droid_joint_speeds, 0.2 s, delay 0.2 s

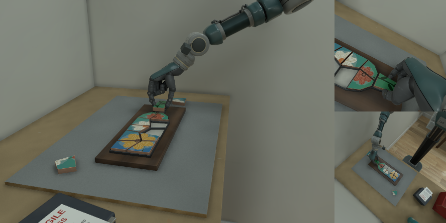R joints 25 62 -54 85 66 -25 21, 520 -315 53, -1 25 -97, 100 5 0, 17, tips 15 24 124, 15 66 125, 7 45 63, -10 43 56, -22 41 51. Torso joints 800. Base. Camera 276 502 354, 24 -90 -36, -97 -26 0

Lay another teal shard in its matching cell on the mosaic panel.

[-0.01, -0.04, -0.01, -0.05, 0.01, 0.02, -0.03, 0.98, 0.000, 0.000, 0.000, 0.000, 0.000, 0.000, 0.000, 0.000, 0.000, 0.000, 0.000, 0.000, 0.000, 0.000, 0.000, 0.000, 0.000, 0.000, 0.00]
